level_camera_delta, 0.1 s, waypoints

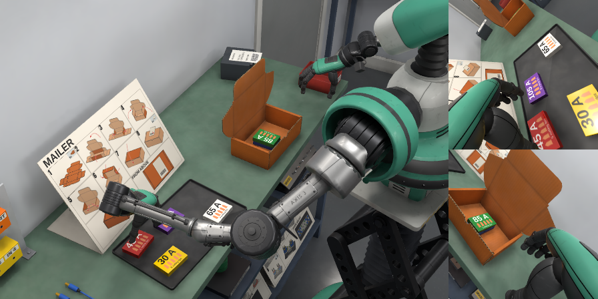R 292 1020 1474, -15 99 1, -98 -15 16, 71, tips 15 4 125, 21 90 126, 4 90 125, -13 90 122, -28 91 108. L -212 1074 961, -13 99 7, -46 0 -89, 94, tips 15 7 124, 21 -101 125, 4 -101 126, -13 -101 122, -27 -99 105. Base. Camera 2043, 0 65 76, 100 1 0

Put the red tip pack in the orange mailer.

R500500500500500500499t500500500i500500500m500500500r500500500l500500500 L490506492499501501499t500500500i500500500m500500500r500500500l500497499 B500500500
